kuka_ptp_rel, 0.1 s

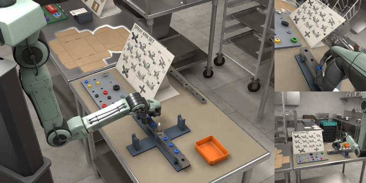R joints 39 -3 107 25 -70 -37, 499 -217 54, 8 0 -100, 100 -6 8, 5, tips 23 39 128, 26 72 130, 8 54 76, -13 51 68. Torso joints 781. Base. Camera -636 -864 1265, 66 42 -62, 50 -86 -4

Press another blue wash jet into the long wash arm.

PTP_REL {A1 0.00, A2 0.02, A3 -0.38, A4 0.05, A5 0.31, A6 -0.15}
GRIP(0.0)
SET_thumb({thumb_x 0.0, thumb_y 2.0, thumb_z -1.0})
SET_index({index_x 1.1, index_y -2.0, index_z -1.0})
